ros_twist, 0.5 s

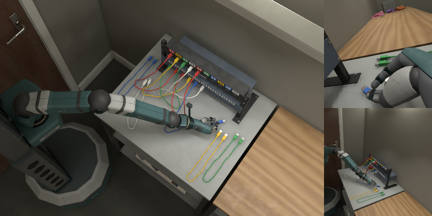R 697 -569 840, 84 -4 -54, -4 -100 1, 0, tips 15 37 124, 16 57 125, 6 43 75. Base. Camera 111 -866 2480, 25 29 -92, 75 -67 -1

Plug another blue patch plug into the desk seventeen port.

twist: {linear: {x: 0.029, y: -0.020, z: -0.023}, angular: {x: 0.00, y: 0.00, z: 0.00}}
gripper: {position: 0.012}
thumb: {thumb_x: 0.000, thumb_y: -0.017, thumb_z: 0.000}
index: {index_x: -0.002, index_y: 0.017, index_z: 0.000}
middle: {middle_x: 0.000, middle_y: 0.000, middle_z: 0.000}
cmd_vel: {linear: {x: 0.000, y: 0.000}, angular: {z: 0.000}}
